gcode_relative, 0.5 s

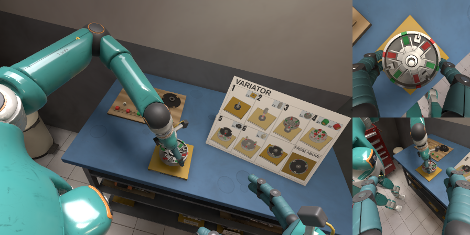R 404 -97 330, -25 83 -50, 97 25 -5, 126, tips 0 -75 146, 12 74 147, -12 74 147. L 446 185 66, 34 0 -94, 9 -100 3, 101, tips 0 60 146, 12 -58 147, -12 -58 147. Base. Camera 217 -133 687, 37 55 -75, 90 -41 14

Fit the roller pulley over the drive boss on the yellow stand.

T2 G91 G1 X0.2 Y0.0 Z-2.2 A0.0 B0.0 C0.0 S101.9
T2 M100 (thumb) 0.0 26.3 -0.9
T2 M100 (index) 0.0 -21.1 -0.9
T2 M100 (middle) 0.0 -21.2 -0.9
